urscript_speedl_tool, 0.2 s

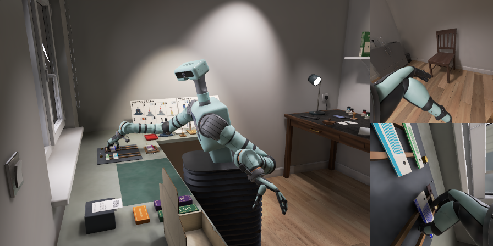R -525 635 1853, -14 88 45, -95 0 -30, 27, tips 12 12 104, 13 66 106, 5 36 63. L 284 533 865, -18 82 -54, -94 2 34, 81, tips 13 10 103, 18 -89 104, 3 -90 105. Base. Camera 649, -1 24 97, 100 2 0

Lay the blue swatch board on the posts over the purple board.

speedl(in_tool([0.000, 0.000, 0.000, 0.00, 0.00, 0.00]), a=5) # right
rq_move(194) # right
set_thumb([0.000, 0.018, 0.000]) # right
set_index([0.000, -0.022, 0.000]) # right
set_middle([0.000, 0.000, 0.000]) # right
speedl(in_tool([0.000, 0.000, 0.000, 0.00, 0.00, 0.00]), a=5) # left
rq_move(0) # left
set_thumb([0.000, 0.000, 0.000]) # left
set_index([0.000, 0.000, 0.000]) # left
set_middle([0.000, 0.000, 0.000]) # left
set_base([0.000, 0.000, 0.00])
